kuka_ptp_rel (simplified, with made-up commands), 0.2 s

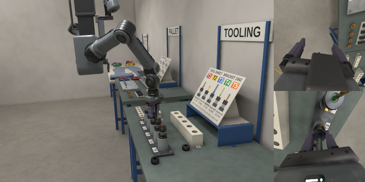R joints -47 126 8 117 -40 3 19, 370 -419 965, 0 0 -100, -88 -47 0, 41. L joints 45 143 -74 131 -56 16 154, 100 581 1108, 0 0 -100, 91 -41 0, 94. Torso joints 507. Base. Camera 69 -1671 1446, 15 96 -25, 98 -17 -5

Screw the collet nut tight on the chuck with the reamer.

R: PTP_REL {A1 -0.16, A2 0.01, A3 0.04, A4 -0.05, A5 0.13, A6 -0.09, A7 -0.18}
R: GRIP(1.0)
